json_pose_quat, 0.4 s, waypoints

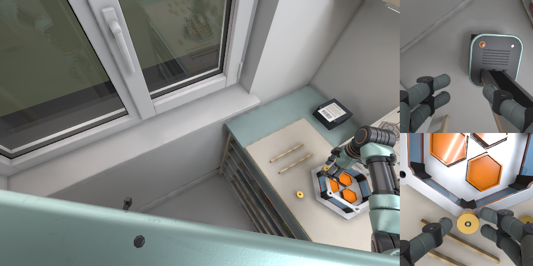R 466 -455 103, 0 0 -100, -95 33 0, 33, tips 0 -26 145, 12 24 146, -12 25 147. L 131 240 107, 0 0 -100, 0 -100 0, 38, tips 0 28 146, 12 -27 147, -12 -27 147. Base. Camera 118 9 826, 51 8 -86, 15 -99 0
{"right": {"position": [0.466, -0.455, 0.103], "rotation": [0.002, 0.580, -0.815, -0.001], "gripper": 0.033, "thumb": [0.000, -0.026, 0.145], "index": [0.012, 0.024, 0.146], "middle": [-0.012, 0.025, 0.147]}, "left": {"position": [0.131, 0.240, 0.107], "rotation": [0.001, -1.000, 0.000, 0.000], "gripper": 0.038, "thumb": [0.000, 0.028, 0.146], "index": [0.012, -0.027, 0.147], "middle": [-0.012, -0.027, 0.147]}, "base": [0.000, 0.000, 0.000]}

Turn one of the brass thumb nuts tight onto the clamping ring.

{"right": {"rotation": [0.002, 0.586, -0.810, 0.000], "gripper": 0.025, "thumb": [0.000, -0.021, 0.145], "index": [0.012, 0.020, 0.146], "middle": [-0.012, 0.020, 0.147]}, "left": {"rotation": [0.002, -1.000, 0.000, -0.001]}, "base": [0.000, -0.001, 0.000]}
